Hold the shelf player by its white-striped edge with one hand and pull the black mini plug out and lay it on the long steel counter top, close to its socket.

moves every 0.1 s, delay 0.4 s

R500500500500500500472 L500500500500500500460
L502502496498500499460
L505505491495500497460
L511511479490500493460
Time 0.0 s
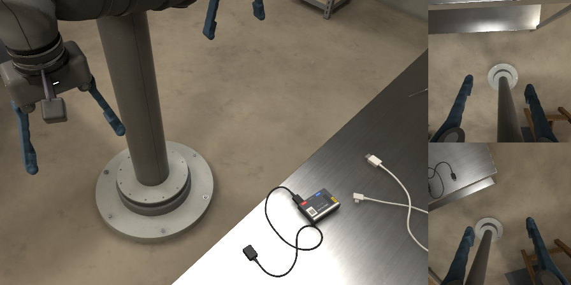C549 R447621353500600500415500447124e485587420 L512634453500600500416500446124e557573523

L517518465485499490460
L522524453481500487460
L525527447479500486477
L526527445478500486500e500525489
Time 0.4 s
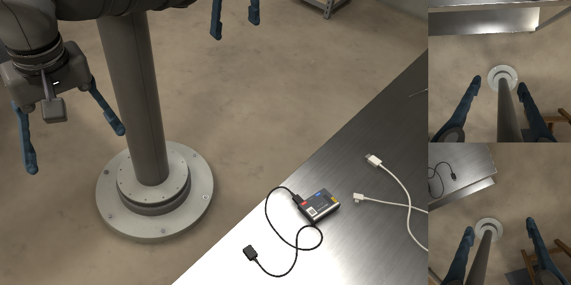C549 R447621353500600500415500447111e485587420 L514635450502600496416500446081e557574523

L526527444477500486500e499528488
L526528443477499485500e498531487
L526528443477500485500e496532486
Re501492503 L520522453481500488500
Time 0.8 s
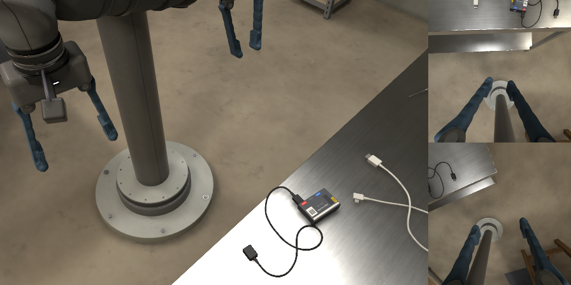C549 R447621353500600500415500447096e485587420 L521643435516596476416501446035e557579520

Re501479508 L513514470487500492500
Re501465512
Re499456515
Re496450516
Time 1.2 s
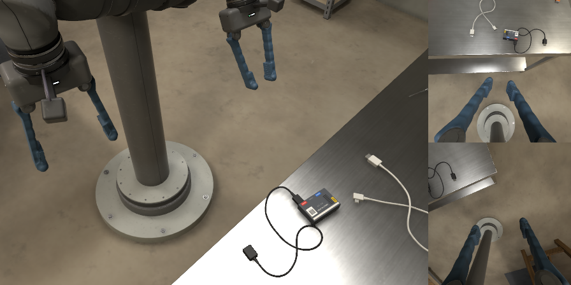C549 R447621353500600500415500447096e485587421 L529651418529585456416501445035e556588516

Re493447516
Re489445516
Re484444515
Re479443513
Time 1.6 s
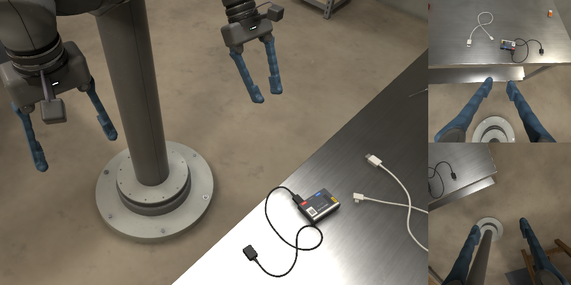C549 R447621353500600500415501447096e485575424 L530653415532581451416500445035e555590515

R500499500e475443511
Re470444509
Re465446507
Re461448504
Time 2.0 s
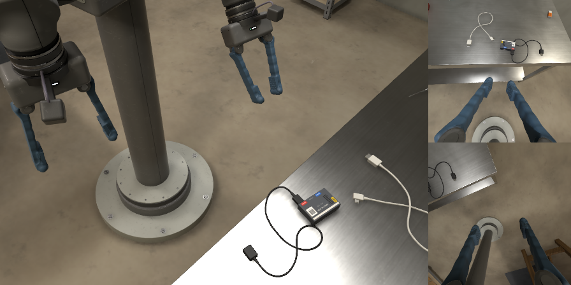C549 R447621353500600500415501447096e481558429 L530653415532581451416500445035e555590515

R506501500e466458504 L505505488496500497500e497497495
R515503501499500499500e479474505 L512513471489500493500e492495487
R532509502498500499500e499494509 L519521455484500489500e485495477
R549515503497499498500e516509515 L522525447480500487500e480495470
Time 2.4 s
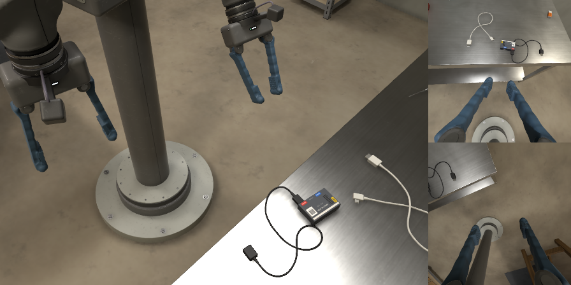C549 R447621353500600500415500447096e471541431 L530653415532581451416500445035e555590515

R564520504496499498500e526520518 L521526444480500486500e467482458
R571523505495499497500e530525520 L519527443481500487500e447464444
R574524505495500497500e529527520 L519526443484500489500e440470441
R574525506495500496500e522521516 L519525443488500492500e446494448
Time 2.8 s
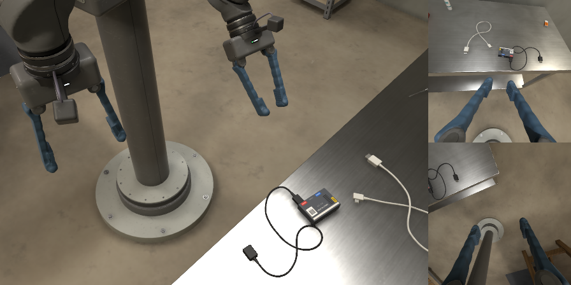C549 R454623353501600499415500447096e467535433 L535658404540571441417500444035e552589510

R574525506496500496500e513513511 L517521448e462521464
R575526506496499496500e507508506 L511519454496501498500e477536477
R574526506496499496500e507509503 L506515465e486535486
R574527506495499496500e509514501 L503511475e490528491
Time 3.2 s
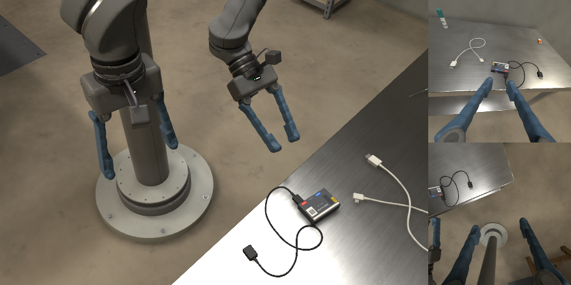C549 R476631354503600494416499446096e476543439 L540666386548553430417501444035e536582493

R574527506495499496500e511518500 L502507485499500500500
R574528505495500496500e515525500
R573529505495500496500e516529498
R573531505495500496500e517535498
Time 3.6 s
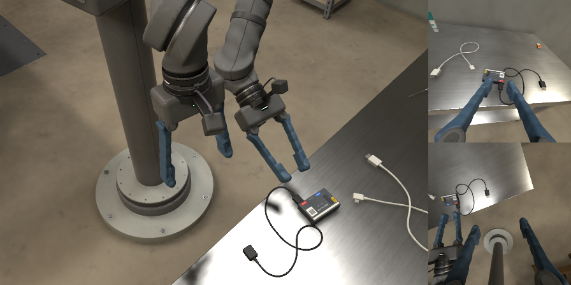C549 R499639356506599489416500446096e479547440 L543672374548550428417500444035e530592487

R572532505495499496500e519542498
R571534505495499496500e521551500
R570536505495499496500
R568539505495499496500e517562495
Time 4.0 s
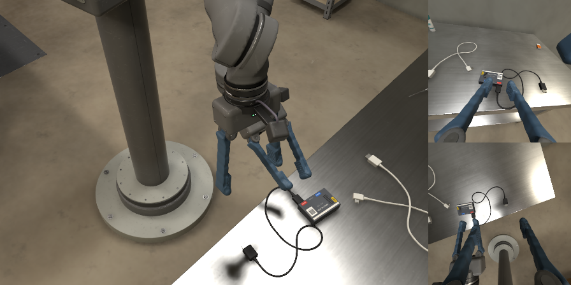C549 R522647357509598485416499446096e484556440 L543673372548550428417500444035e529594486

R561538505495499496500e512560492
R551536504496499496500
R538530504497499497500
R525522502
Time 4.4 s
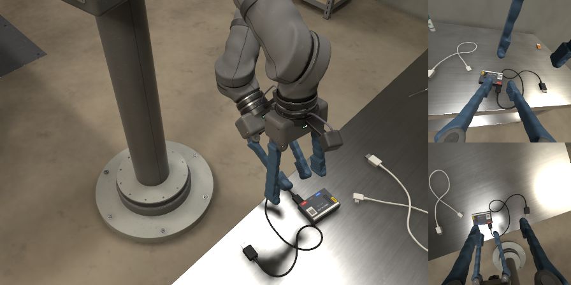C549 R543658359512597480416499445096e490572438 L543673372548550428417500444035e529594486

R515514500498499498500
R507507499
R503503499499500499500
R501501500
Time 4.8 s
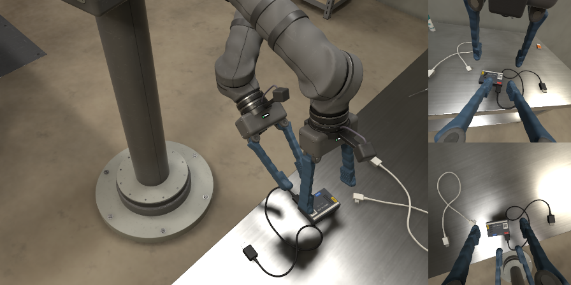C549 R557668360515596477417500445096e491587434 L543673372548550428417500444035e529594486

hold
hold
R500507499 L501504498
R500515499 L502509497
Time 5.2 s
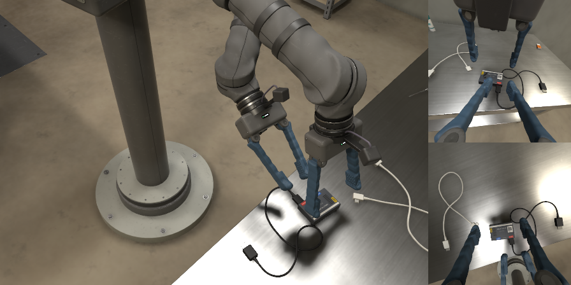C549 R559670360516596476417500445096e491589434 L543673372548550428417500444035e529594486

R499528499 L503516494
R499536499 L505520492e495525498
R499535500 L505520492e495527498
R500528500500500500466 L504518493e495525499
L503514495
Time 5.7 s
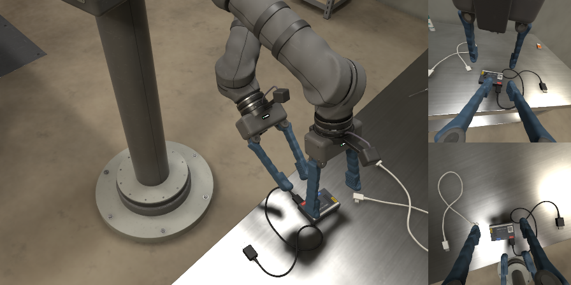C549 R559672360516596476417500445096e491592433 L544674371548550428417500444035e528596486

R500509500 L502510496
hold
L501503499
hold
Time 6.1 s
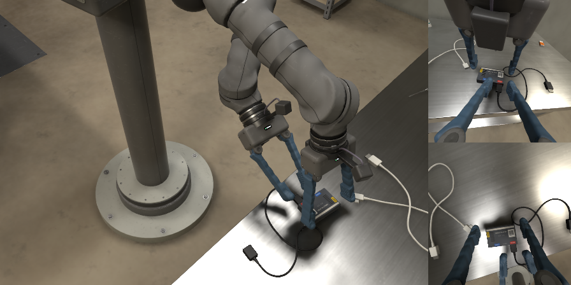C549 R559682360516596476417500445096e491598431 L545680369548550428417500444035e527604485

hold
hold
hold
hold
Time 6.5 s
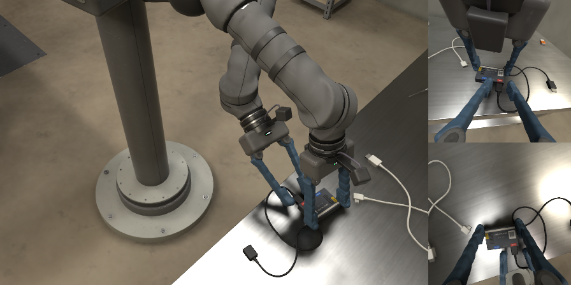C549 R559684360516596476417500445074e490598431 L545682368548550428417500444035e526606485

R500502500 L501500499
R500503500 L502501498500500500473
hold
L501501498
L500501499
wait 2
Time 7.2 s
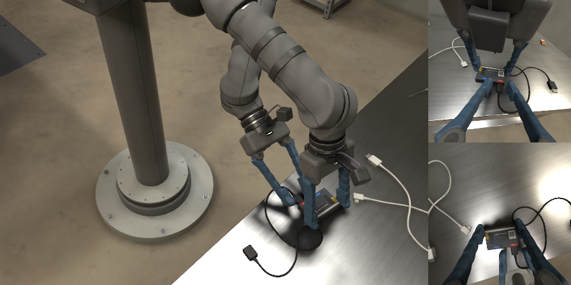C549 R559684360516596476417500445074e490598431 L546682368548550428417500444034e526606485

hold
L497501502
L494501506e500491499
L491501510e500484498
L488501515e499478497
L487501515e499478497
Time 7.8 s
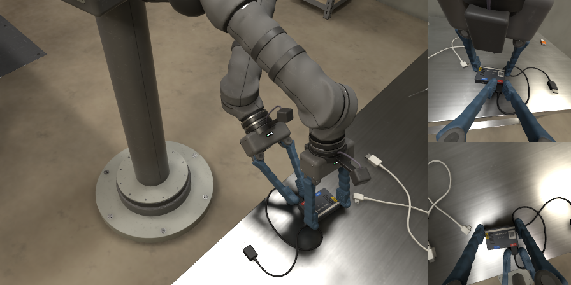C549 R559684360516596476417500445074e490598431 L546682368548550428417500444015e526606485

L490501513e497480497
L495502509e496486497
L497503507e496490497
hold
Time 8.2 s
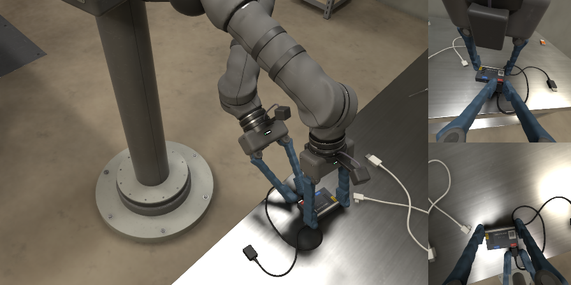C549 R559684360516596476416500445074e490598431 L544682370548549428417500444015e526601484

L500502503
hold
hold
hold
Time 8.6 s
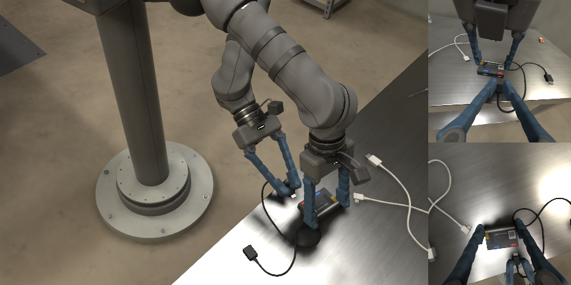C549 R559684360516596476417500445074e490598431 L542683373548550428417500445015e525598484

hold
R500500500
hold
hold
hold
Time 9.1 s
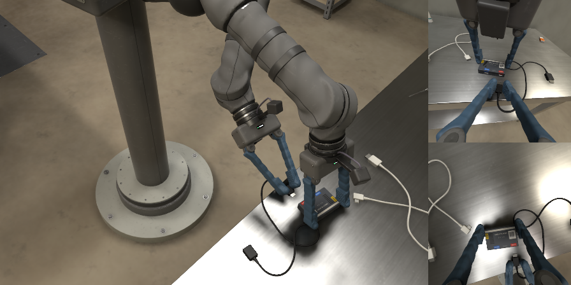C549 R559684360516596476417500445074e490598431 L542683374548550428417500444015e525597484

R500500500500500500522 L500500500500500500523
hold
L500501500
hold
L500501500
hold
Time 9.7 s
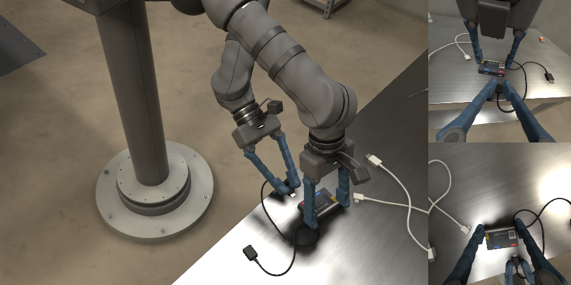C549 R559684360516596476417500445074e491598432 L542683374548550428417500444015e525597484

R501499500 L501499500
R500494499 L501493501
R498485499 L500482504e508486505
R494469500 L495466511e512469509
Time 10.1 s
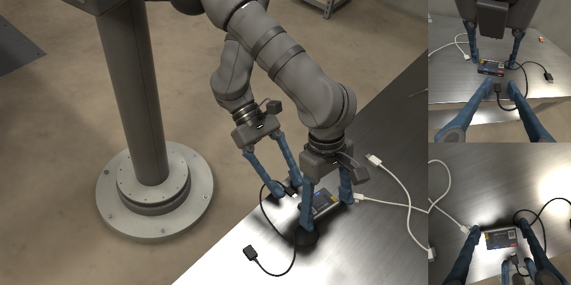C549 R559684360516596476417500445096e491598432 L541683374548550428417500445037e524597483

R488456501 L490456521e515456513
R481449502e503448523 L484453532e510443513
R476452503500500500500e499443520 L482459536e503441512
R477462504e497450514 L483470533e496449508
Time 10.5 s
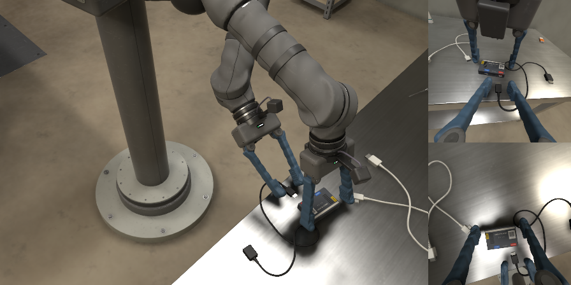C549 R558681360516596476417500445096e491595433 L542680374548550428417500444038e526594485

R482475504e496464509 L489481525e493464505
L494491515
hold
R498498500
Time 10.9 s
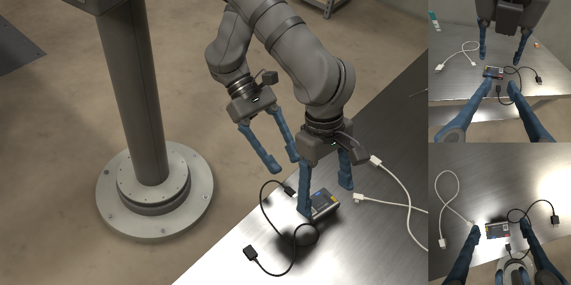C549 R553667360517595475417500445096e492579439 L537667383548550428417500445038e529577488

hold
hold
hold
hold
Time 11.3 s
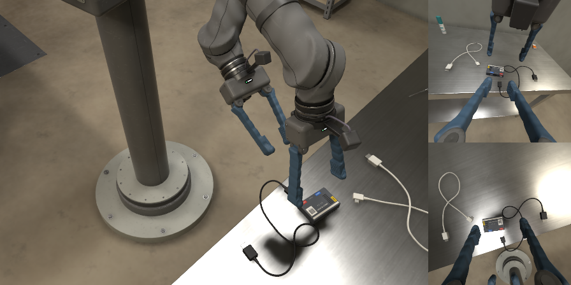C549 R550662361517596475417500445096e491574441 L535663388548550428417500444038e527571489

hold
hold
hold
hold
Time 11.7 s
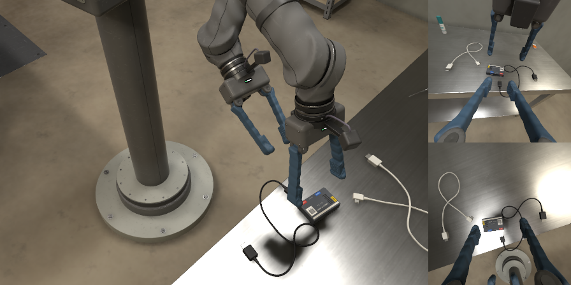C549 R549662361516596476417500445096e491574440 L535663388548550428417500444038e527571489

hold
hold
hold
hold
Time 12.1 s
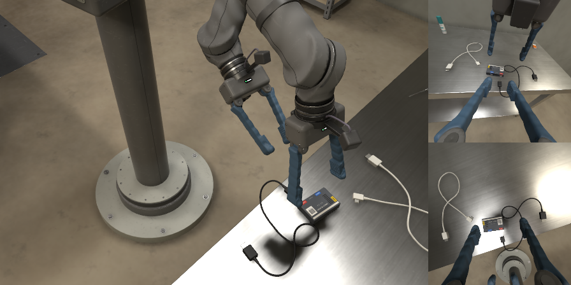C549 R549662361516596476417500445096e491574440 L535663388548550428417500444038e527571489

done
